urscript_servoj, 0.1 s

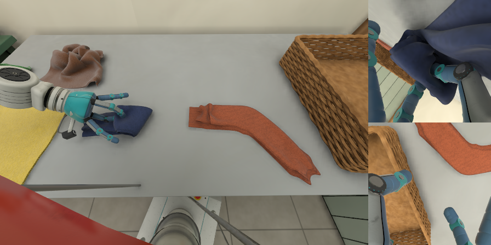R joints 65 60 -66 115 82 -87 16, 403 -237 259, 0 -1 -100, 62 78 0, 60, tips 0 -37 124, 96 0 109, 0 36 123, -92 0 112. L joints -2 65 -51 101 133 -23 -107, 272 273 41, 30 -76 -58, -21 54 -81, 4, tips 0 10 121, 76 0 122, 0 -8 121, -84 0 118. Torso joints 577. Base. Head 20 60. Camera 138 23 374, 47 17 -87, 34 -94 0
servoj([1.1278, 1.0447, -1.1517, 2.0150, 1.4315, -1.5271, 0.2863]) # right
rq_move(134) # right
set_thumb([0.000, -0.037, 0.124]) # right
set_index([0.096, 0.000, 0.109]) # right
set_middle([0.000, 0.036, 0.123]) # right
set_ring([-0.092, 0.000, 0.112]) # right
servoj([-0.0268, 1.1294, -0.8966, 1.7708, 2.3257, -0.3970, -1.8650]) # left
rq_move(247) # left
set_thumb([0.000, 0.010, 0.121]) # left
set_index([0.076, 0.000, 0.122]) # left
set_middle([0.000, -0.008, 0.121]) # left
set_ring([-0.084, 0.000, 0.118]) # left
set_torso([0.577])
set_base([0.000, 0.000, 0.0000])
set_head([0.3510, 1.0496])

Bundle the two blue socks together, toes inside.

rq_move(135) # right
set_index([0.096, 0.000, 0.108]) # right
set_ring([-0.096, 0.000, 0.108]) # right
servoj([-0.0203, 1.1302, -0.9025, 1.7751, 2.3219, -0.3917, -1.8562]) # left
rq_move(255) # left
set_thumb([0.000, -0.006, 0.111]) # left
set_index([0.078, 0.000, 0.121]) # left
set_middle([0.000, 0.013, 0.106]) # left
set_ring([-0.086, 0.000, 0.117]) # left
set_base([0.000, 0.000, -0.0003])
set_head([0.3523, 1.0489])
